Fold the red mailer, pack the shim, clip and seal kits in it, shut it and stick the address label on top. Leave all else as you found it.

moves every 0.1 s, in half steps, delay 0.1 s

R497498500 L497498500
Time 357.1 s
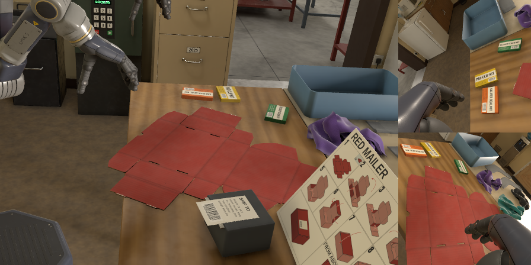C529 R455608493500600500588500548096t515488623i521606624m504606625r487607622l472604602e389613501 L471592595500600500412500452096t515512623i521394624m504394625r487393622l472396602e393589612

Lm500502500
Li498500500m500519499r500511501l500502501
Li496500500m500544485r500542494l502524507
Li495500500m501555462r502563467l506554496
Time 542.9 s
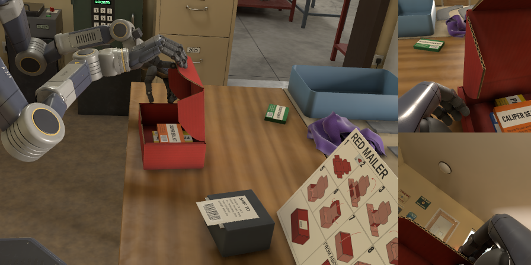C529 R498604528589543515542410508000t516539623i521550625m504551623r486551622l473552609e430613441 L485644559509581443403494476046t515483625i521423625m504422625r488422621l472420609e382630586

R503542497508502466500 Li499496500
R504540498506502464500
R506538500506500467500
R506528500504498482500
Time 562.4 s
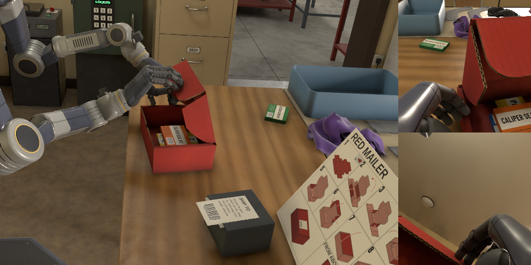C529 R495617524596516524516401505010t515534624i521559626m504560626r486557623l473553609e419620438 L487644555516581443406495467048t516484625i521421626m504422626r488422621l472420609e382631585

R473532494495502528500t500482500i499519498m501517498r502513499l500519500 Li499502499
R467536491494500530500t500492500i500514497m501512498r501510499l501512500 Lt491496498m500501499
R464540491491500533500t500500501i500508498l501505500 Lm500501500
R467544491491500533500i501500500m500499500 Lm500502500
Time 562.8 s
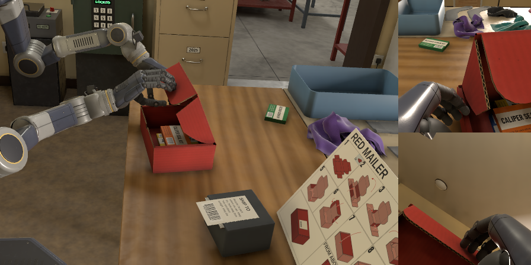C529 R488624523591535523534406509049t515516624i520580624m504580624r488575622l472575609e412623433 L487645555515581443406494467049t516485624i521421625m504421625r488422621l472420609e382631585

R472546492492500534500i500494502
R476548493492500531500t500501500i500493502m500494501 Li498503501
R479550493494500527500i500494501m500495501r500499500 Lt491495500m500502500
R484548496495500520500m499496501
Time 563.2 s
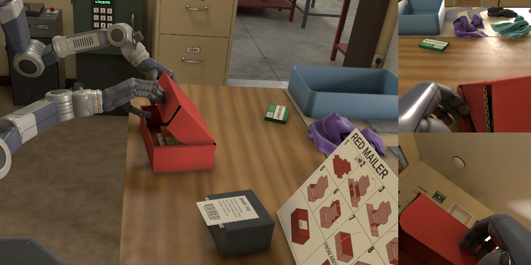C529 R481633521581556520554417514046t515518625i521578625m505579624r487576621l473577610e405624430 L487645555515581443406495467049t516485624i521421625m504421625r488422621l472420609e382631585

R490540496496500513500i501498501
R497526497 Li499503500
R504512498499500504500i500501501
R506506500m500501501 Lt492495499i499504500
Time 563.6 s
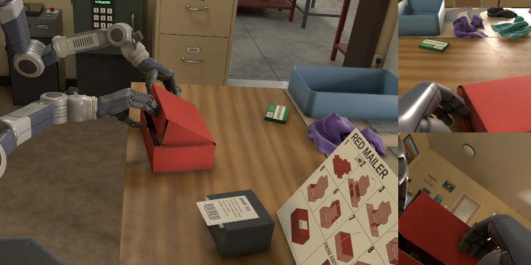C529 R477641520575563519561422516040t515518625i521572626m504574625r487576621l473577610e404624429 L487644555516581443406495467048t515485624i521422626m504423625r488422621l472420609e382631585

Ri500503500
R506508500i500504500
R501520499 Lm500499500
R499532499499502501500i500504500m501502501
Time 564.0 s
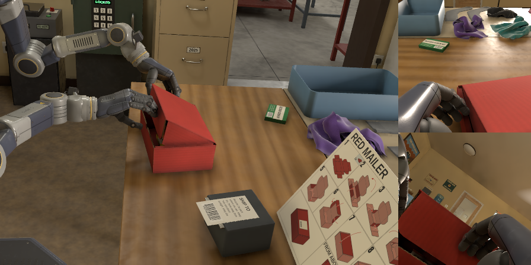C529 R477641520575564519562423516040t515518625i521573625m504574625r488576621l473577610e404624429 L487645555516581443406495467047t516485624i521422626m504423625r488422621l472420609e382631585

R499534499i501504500 Lt492494499
R500530497
R500526497m500502500
R500522497
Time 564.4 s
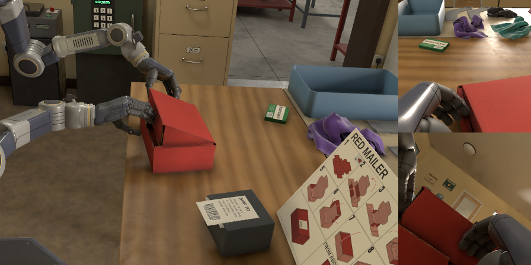C529 R475647520575564519562423516042t515518625i521576625m505575626r487576621l473577610e403625429 L487645555516581443406495467048t516485624i521422626m504422626r488422621l472420609e382631585

hold
R504508498i500501500m499501500 Li499505500
hold
Ri499501501
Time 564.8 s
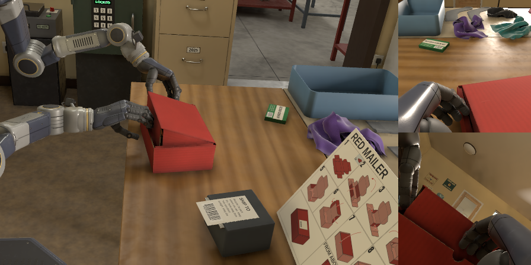C529 R474649519575564519562423516042t515518625i522576625m505576625r488576621l473577610e403625429 L487645555516581443406495467048t516485624i521422626m504422626r488422621l472420609e382631585

Ri499500501
R504508498 Lt493493499i499505499
R500512497
R496512496i500501500m499500500
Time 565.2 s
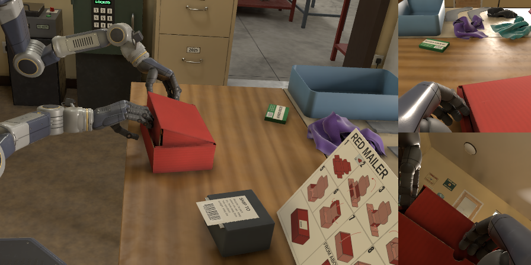C529 R474649519575564519562423516042t515519624i521575626m504576625r487576621l473577610e403625429 L487645555516581443406495467048t516485624i521422626m504422626r488422621l472420609e382631585

R493504496m500499500
R487484493500500503500
R484462493497500509500i500502500
R494442494495502520500i500500499 Li498505500
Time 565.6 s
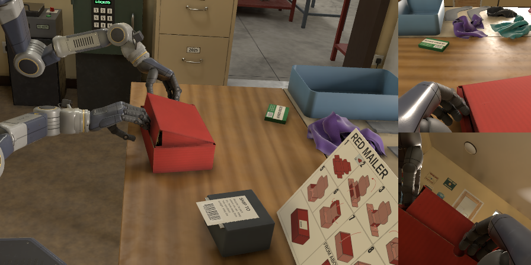C529 R472649519574564519562423516042t515519624i521575626m504575625r488576621l473577610e403624428 L487645555515581443406494467048t516485624i521422625m504422626r488422621l472420609e382631585

R507428496492502531500
R523434502491500536500i500499500 Lt493492499
R537450510491498536500e524512545 L497528494i498505500
R553474517491498533500e558498550 L494518503
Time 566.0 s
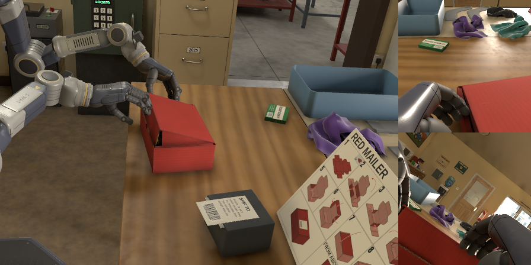C529 R472636518560579514576438519042t515519624i521575625m504575625r487576621l473577610e402625429 L487645555515581443406495467048t516485624i521422625m504422626r488422621l472420609e382631585

R566490524492500531500e583480546 L490504513504502504500i498506500
R560508521492500531500 L482484524513502501500
R540522516494500530500 L472466535523504497500
R516532507494502530500 L463448533530506492500t503504501i501497500
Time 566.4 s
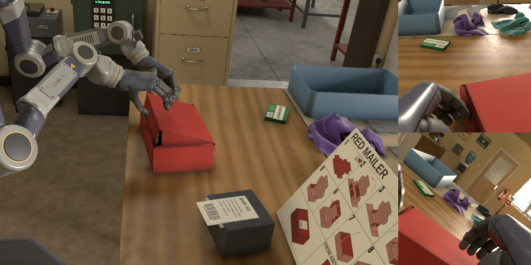C529 R484634522538592509589461523041t515519624i521575626m504575625r487576621l473578610e418622439 L485644558514583446405495468039t510478624i519427625m504422626r488422621l472420609e381631585

R500536500494502530500 L457446533537506491500t505506501i502495500
R497534497494500530500 L458448532538506489500t505506501
R497532497492500531500 L462452531537508491500
R499524499492500528500 L474468522524506495500
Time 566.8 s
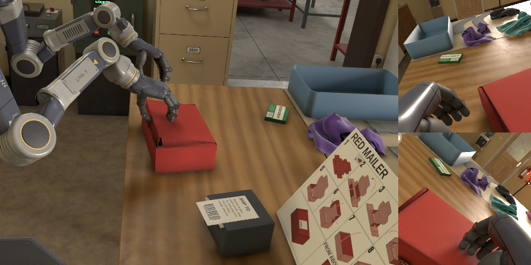C529 R485641523516599504596484524042t515518625i521575626m504575625r487576621l473578610e425618443 L477633567518593468404509472045t514483625i521423625m504422626r488422621l472420609e378632585

R500518500495500523500 L489488509510502498500
R499510499497500514500
R497506497
hold
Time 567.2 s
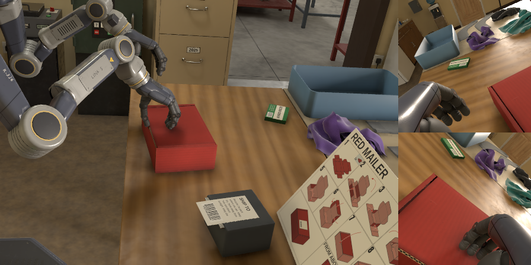C529 R485645523499600500597501525042t515518625i521575625m504575625r487576621l473578610e429615446 L474629570520596478404514476046t515484625i521423625m504422626r488422621l472420609e377632585

hold
Ri501499500
hold
hold
L500500497
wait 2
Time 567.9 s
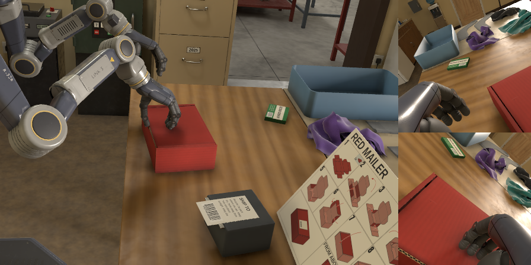C529 R485645522499600500597501524042t515518625i521575625m504575625r487576621l473578610e429615446 L474629570520596478404514476046t515484625i521423625m504422626r488422621l472420609e377632585

Ri500499500
Rm501501500
R497496497e508492497 L514496494502500504500t500494500i500505500m500505500r500505500l501504500
R497466492499500499500e515484493 L553488476502500513500e580462555
R504446473501500493500 L585480460500500517500t500494500i500505500m500505500r500505500l500504500e623436559
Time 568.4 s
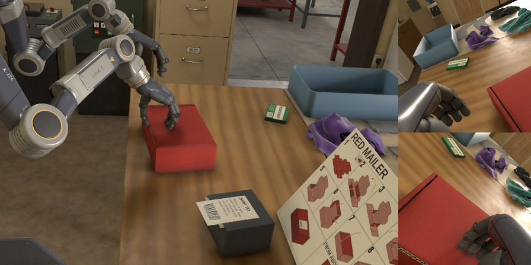C529 R484644522499600500597501525042t515518625i521575625m505576625r487576621l473578610e430614446 L477629569517596479404512476042t515481625i521425625m504424626r488424621l472422609e380631587

R514460436505498483500m499500500 L597476454502498518500t500495500i500505500m500505500r500505500l500504500e634424534
R518484406507498476500i500501500 L580476460502498516500t500495500i500505500m500505500l500504500e611434509
R519498393508498472500 L540482475t500495500i500505500m500505500r500504500l500504500
R517504392509498470500 Lt500495500i500505500m500506500r500504500l500504500
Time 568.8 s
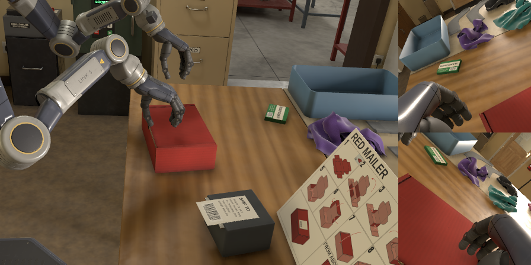C529 R489637508512599504596487525042t515518625i521575625m504576625r487576621l473578610e424616436 L495624560505598480403500475029t515475625i521431625m504431626r488430621l473427609e406616595

R517504395509498470500e386532449 L496498502t500495500i500505500m500506500r500504500l500504500
R519504396508498472500e393518459 Lt500495500i500505500m500506500r500504500l500505500
R522508393508498472500e402508464 Lt500495500i500505500m500506500r500504500l500505500
R522508393508498472500e414494459 L500502500t500494500i500505500m500506500r500504500l500505500
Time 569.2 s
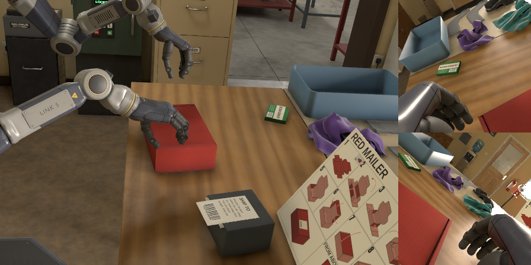C529 R494638485534593511590464526042t515518625i521575625m504576625r487576621l473578610e399623424 L495624560505598480403500475016t515469625i521437625m504438626r488435621l472432609e407615595

R522508393508498472500 Lt500494500i500505500m500505500r500504500l500506500
R522508393508498472500 Lt500497499i500502500m500502500r500507500l500507500
R522508393509498470500 Lt501489496i500506498m500504498
R522506393509498470500 Lt500499500i500502500m500501500
